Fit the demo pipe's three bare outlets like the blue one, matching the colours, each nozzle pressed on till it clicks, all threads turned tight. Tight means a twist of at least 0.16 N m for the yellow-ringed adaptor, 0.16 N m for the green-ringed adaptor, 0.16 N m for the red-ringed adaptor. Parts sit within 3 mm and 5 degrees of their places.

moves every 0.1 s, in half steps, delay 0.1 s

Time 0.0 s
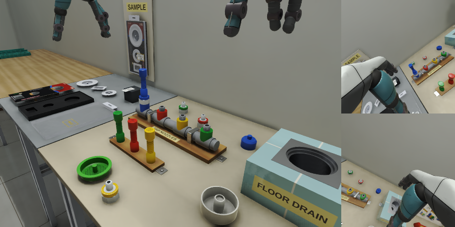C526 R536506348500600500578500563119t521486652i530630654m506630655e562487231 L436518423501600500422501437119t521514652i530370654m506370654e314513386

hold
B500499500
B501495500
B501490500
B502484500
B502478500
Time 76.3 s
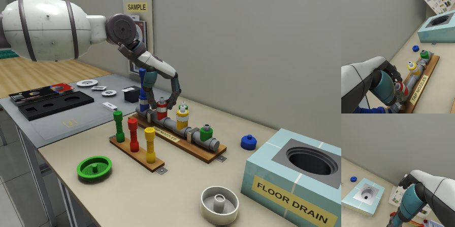C526 R578506307500600500578500563119t521486652i530630654m506630655e604487190 L493571417500600501401500490027t522466653i534419655m508419654e372513357

L500500500498582500500
L500500500498588502500t502476493
L502500500498572502500t501488497i499507498m500505498
L502500500498544502500t501500500i500499500m500501500
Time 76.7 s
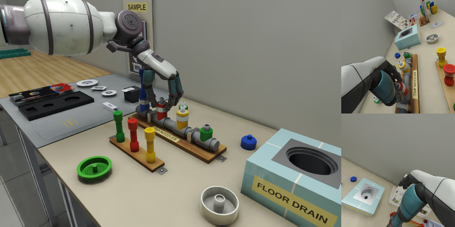C526 R577506307500600500578500563119t521486652i530630654m506630655e604487190 L493571417500600501408500539027t522466653i534419655m508419654e385508362

L500500500498520500500t499500500m500499500
Lt499500500i500499500m500498500
Li500499500
Lt500501500i500499500m500498500
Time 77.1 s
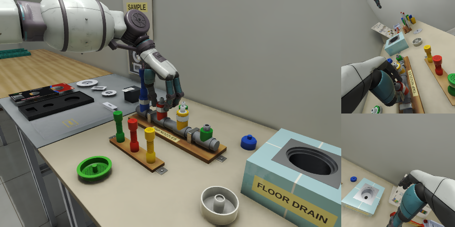C526 R577506307500600500578500563119t521486652i530630654m506630655e604487190 L493571417501600500414500551031t522469653i535417655m508417654e388507363

Lt500505500i499494500m500494500
Lt500507499i499491499m501492500
L500500500500480502500t500505499i499494499m501494500
L498500500500444502500t500501500i500499500m501498500
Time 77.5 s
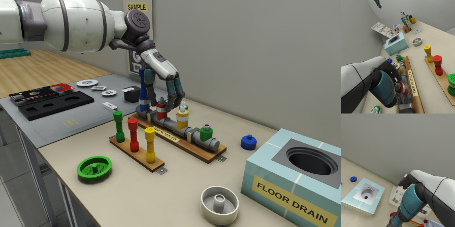C526 R578506307500600500578500563119t521486652i530630654m506630655e604487190 L493571417500600500412500547044t522474653i534409654m509410654e387507362

L498498500502418500500m500501500
L496498498502412498500
L498498498502418498500
L502500498502422498500
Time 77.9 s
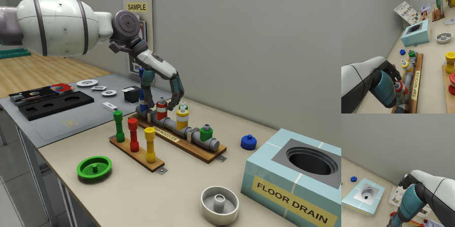C526 R577506307500600500578500563119t521486652i530630654m506630655e604487190 L492571417499600500400499493043t522474653i534411655m509411654e373512357

L504500500502424500500
L502498500502424500500
L500498500502426500500
L500498500504426498500e496480492
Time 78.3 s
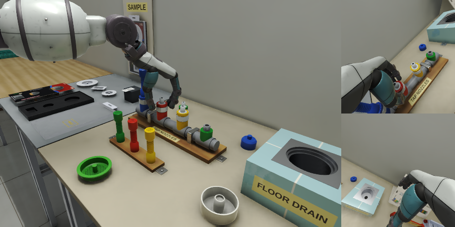C526 R577506307500600500578500563119t521486652i530630654m506630655e604487190 L493571417499600499416499445042t522474653i534411655m509411654e368511354

L500500500504426500500e508480500
L500500500502420500500e520484507
L502498500502416500500e540464513
L502500500502410500500
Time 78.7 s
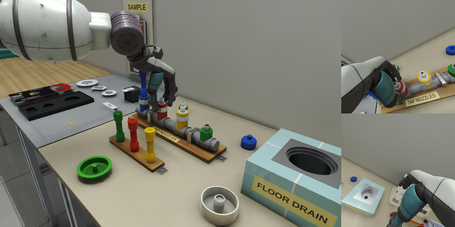C526 R577506307500600500578500563119t521486652i530630654m506630655e604487190 L493571417501600499463500407042t522474653i534411655m509411654e372507355

L502498500502404502500
L502498500502398502500
L502498500502396502500
L502500500502394504500
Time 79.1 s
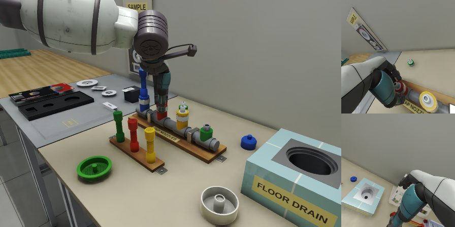C526 R577506307500600500578500563119t521486652i530630654m506630655e604487190 L493571416501600499523499403042t522474653i534411655m509411654e390489357

L502500500502394504500
L504498500502406504500t500497500i500504500m500502500
L502500500500438502500t500494500i500507500m500506500
L500500500500472502500t500491500i500510500m500509500
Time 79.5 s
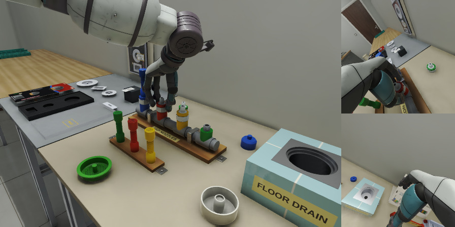C526 R578506307500600500578500563119t521486652i530630654m506630655e604487190 L493571417501600500575500433037t522471653i534414655m509413654e411481359

L498500498500498502500t500489500i500511500m500510500
L498498500500522502500t500501500i500506500
L498500500498560500500t500492498i499503499m500502499
L498502500498590500500t500482495i498507497m500506497
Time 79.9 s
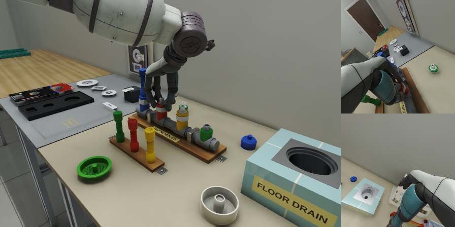C526 R578506307500600500578500563119t521486652i530630654m506630655e604487190 L493571417500600500558500418029t523469654i534420655m509419655e407482358

L498500498498604500500t501472491i498511495m499509495
L498500500500606500500
L498500500500606498500t500473492i498514496m499512496
L498500500500602498500m500512496
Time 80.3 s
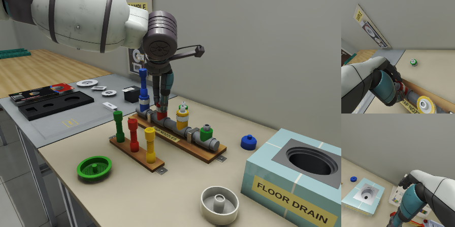C526 R578506307500600500578500563119t521486652i530630654m506630655e604487190 L493571416499600500498500400027t523467653i534420654m508419654e384493356

L498500500498596498500
L498500502498590498500
L498500502498584498500
L498500500498580498500
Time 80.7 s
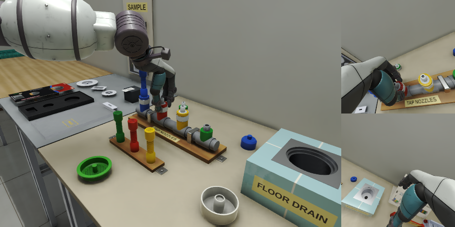C526 R577506307500600500578500563119t521486652i530630654m506630655e604487190 L493571417499600500440500420027t523467653i534420655m509419654e370510355

L498500500498578498500
L498500500498578498500
L498500500498576498500
L500500500498576500500t496474492
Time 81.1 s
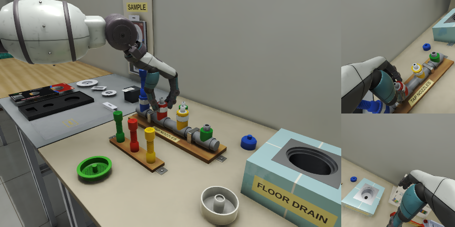C526 R577506307500600500578500563119t521486652i530630654m506630655e604487190 L493571417500600501408500460027t526466653i534419655m509419654e368515355

L500500500498578500500
L500500498498582500500
L500500496496586500500t488475492i499518495m500508497
L500500496496592500500t484476492
